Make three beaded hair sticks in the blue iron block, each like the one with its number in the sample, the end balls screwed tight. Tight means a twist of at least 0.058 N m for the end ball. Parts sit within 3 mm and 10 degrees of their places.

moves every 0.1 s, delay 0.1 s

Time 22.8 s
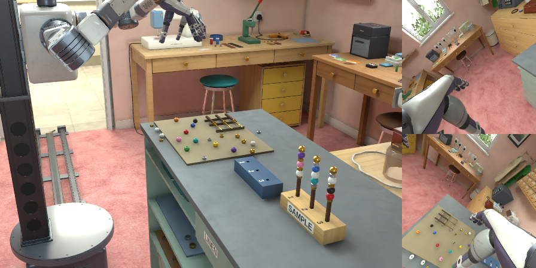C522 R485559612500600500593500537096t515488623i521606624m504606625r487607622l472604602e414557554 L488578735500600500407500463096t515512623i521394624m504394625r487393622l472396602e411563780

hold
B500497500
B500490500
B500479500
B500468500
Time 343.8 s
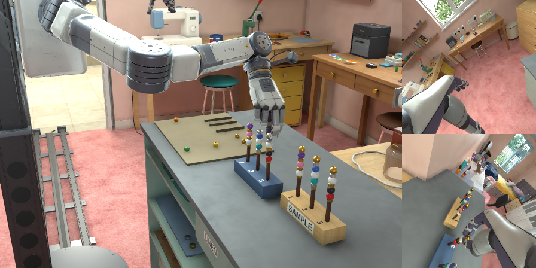C522 R549602514500600500536500407010t515534624i523554624m506564626r490542556l478542550e475552485 L458549723500600500422500437096t515512623i521394624m504394625r487393622l472396602e368537732

R499500500500440500500m500498500
R499499501501440500500t500499500i500504501m500498500r500499502l500499502
R500499500501443499500m500499500r500500504l500499503
R500499500501447499500t500499500i501504501r500499503
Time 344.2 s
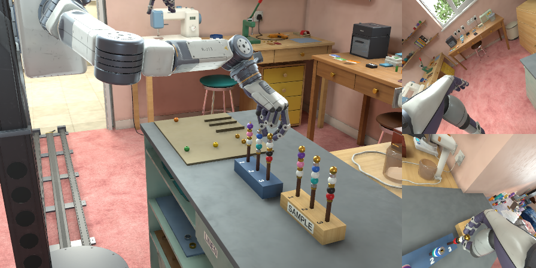C522 R548602514499600499591501458013t515532624i523558625m506564626r490542556l478542551e462544472 L458549723500600500422500437096t515512623i521394624m504394625r487393622l472396602e368537732

R500499499501451499500t500499500r500499506l501499505
R501499500501454499500l500500503
R501499499501457499500i500501500r500500504l500500503
R502499499501459499500r500500502l500500502
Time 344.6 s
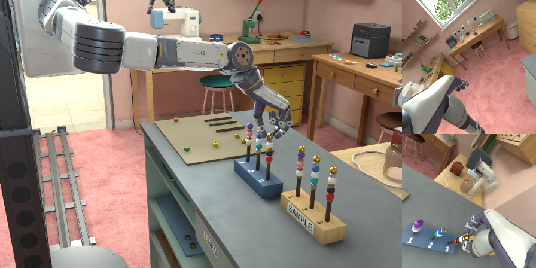C522 R548602514499600499598501521016t515531624i524562626m506563625r490540563l479540556e455538468 L458549723500600500422500437096t515512623i521394624m504394625r487393622l472396602e368537732

R501498499501460499500r500500502
R501499500501460499500t500501500i500498500m500499500l501499503
R501500500500463499500t500505500i500494500m500495500
R501500501500470500500
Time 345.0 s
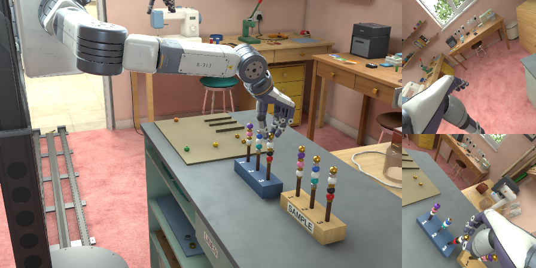C522 R548602514500600500574500568016t515531624i524562626m506563625r490540565l479540558e457540469 L458549723500600500422500437096t515512623i521394624m504394625r487393622l472396602e368537732

R500500501500481500500t500504500i500494500m500495500
Rt500499500i500494500m500500499
R499500499500504500500i500494500
R500500500500513500500t500505499i500498499m500497499l500500499
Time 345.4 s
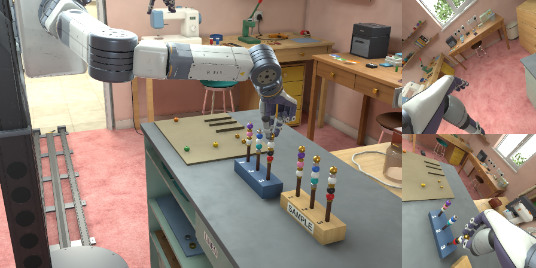C522 R549601514500600500551500586009t515534625i524556626m506559626r490540566l479539560e461544472 L458549723500600500422500437096t515512623i521394624m504394625r487393622l472396602e368537732

R500500499500524500500t501510498i499497498m500494499r500500498l500500498
R500500500500532500500r500500497l500500497
R500500500500538500500t501509497m500494497
R499501501500540500500t501509497i499497499m499493497r500500497l501500497
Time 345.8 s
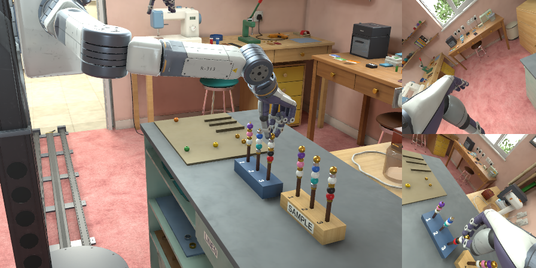C522 R549601514500600500572500569006t515535625i524553625m506559626r490540564l479539558e457540469 L458549723500600500422500437096t515512623i521394624m504394625r487393622l472396602e368537732

R499501501500540500500t501510497r500500497
R500501500500541500500t501512496i499496498m499492497l501501498
R501501500500544500500r500500497l500500498
R501500500501548500500t500513496m500491497l500500498
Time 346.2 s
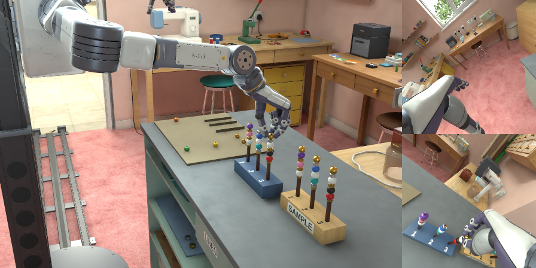C522 R548601514500600500597500525005t515536624i523552625m506559625r491540561l479540555e454538468 L458549723500600500422500437096t515512623i521394624m504394625r487393622l472396602e368537732

R501500500500552500500i499497499m500491496r499501497l500500498e520514511
R501500500500556500500l500501498
R502500500500558500500
R501501500500559500500
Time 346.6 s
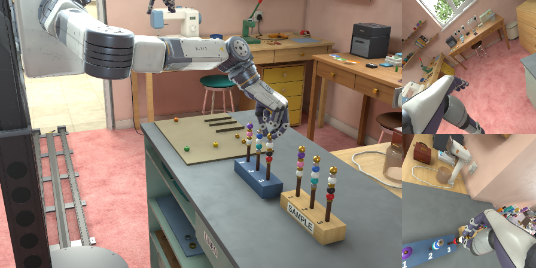C522 R548601514500600500592500461004t515536624i523552624m506559626r490541558l479540553e461543471 L458549723500600500422500437096t515512623i521394624m504394625r487393622l472396602e368537732

R501501500500560501500i500498499r500501499l500501499e541521536
R500501500500559501500
R500500501499552502500
R499501501499539502500i499499500m500490496r500502499
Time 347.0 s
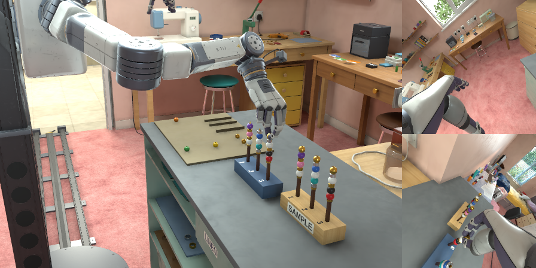C522 R549601514501600501540500408004t515536624i524551624m506559626r490542557l478542551e474551483 L458549723500600500422500437096t515512623i521394624m504394625r487393622l472396602e368537732

Rt500506498m500495498r500501500
R499501500500500501500t501500500i500499500m500499500r500499500
R499501499500478500500t500498500i501502500m500502500
R499501499500457500500t500496500i501505500m500504500r500499500
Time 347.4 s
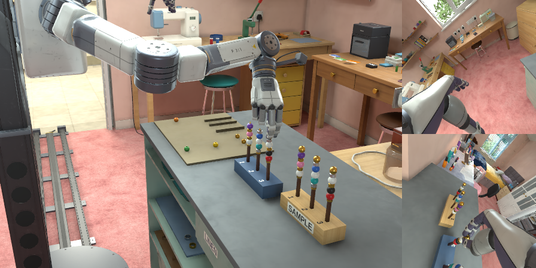C522 R549601514500600500507500400005t514535624i523551625m506559626r490543556l478542551e480554491 L458549723500600500422500437096t515512623i521394624m504394625r487393622l472396602e368537732

R499501499500443500500t500494500i502513501m500507500r500499502l500499501
R499500500500437500500t500493500i500512501r500499504l501497503
R499499500500437500500t500497500m500502500l501498505
R499499501501437500500m500499499r500500506l500499503
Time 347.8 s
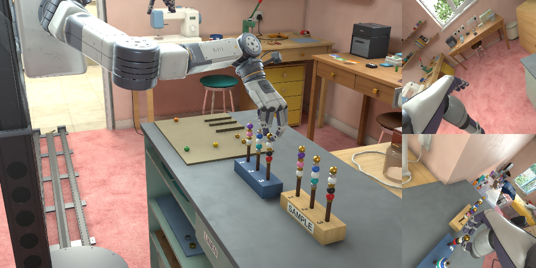C522 R549602514500600500567500425020t515529625i525562625m506566626r490540558l478540552e469548478 L458549723500600500422500437096t515512623i521394624m504394625r487393622l472396602e368537732

R500499501501440500500l500500502
R500499500501446499500r500500504l500500502
R501499500501450499500
R501499499501454499500r500500502l500500502
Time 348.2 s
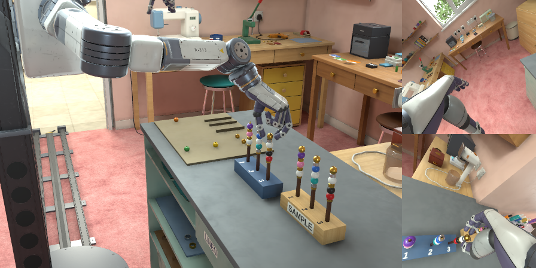C522 R548602514499600499599501484022t515528624i524565625m506565625r490540564l478539556e457540469 L458549723500600500422500437096t515512623i521394624m504394625r487393622l472396602e368537732

R502498499501457499500
R501498499501459499500l500500502
R501499500501459499500
R501499500501457499500l501500501
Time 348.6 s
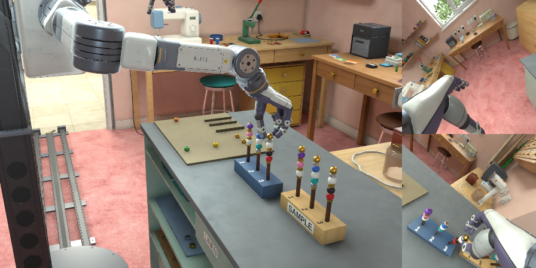C522 R548602514499600499588501548021t515528624i524565625m506565625r490540566l478539558e455539468 L458549723500600500422500437096t515512623i521394624m504394625r487393622l472396602e368537732

R501499500501456499500
R501500500501462500500e520511513
R500500501500471500500
R500499500500483500500
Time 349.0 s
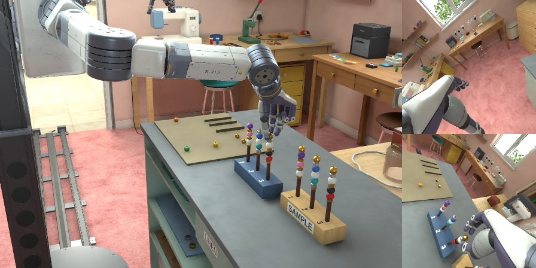C522 R549602514500600501551500586021t515528624i524565625m506565625r490540566l479539559e461543472 L458549723500600500422500437096t515512623i521394624m504394625r487393622l472396602e368537732

hold
R500500500
hold
hold
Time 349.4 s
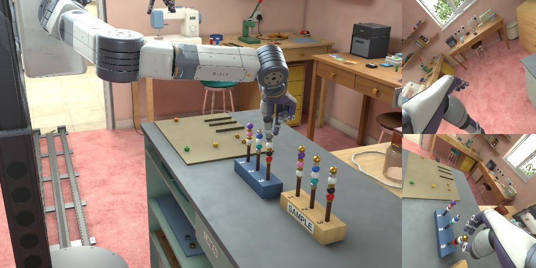C522 R549601514500600501537499593021t515528624i524565625m506565625r490540566l479539559e464544474 L458549723500600500422500437096t515512623i521394624m504394625r487393622l472396602e368537732

hold
R499502498t501502500i500499500
R498503497t501507498i499497499m500498499r500500499l500500499
R498503497t500505500i500495500m500496500r499500500l500500501
Rt500504500
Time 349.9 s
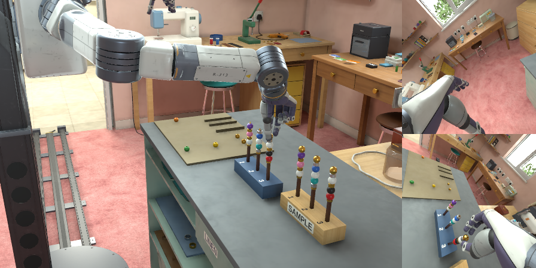C522 R548602514500600501537500593018t515530624i524564625m506564625r490540566l479539559e464544474 L458549723500600500422500437096t515512623i521394624m504394625r487393622l472396602e368537732

Ri500497501m500497501l500500501
Rt500503500i500495500m500496500
Rt500504500i500494500m500495500r501500500
Rt500499500i500498499m500495500
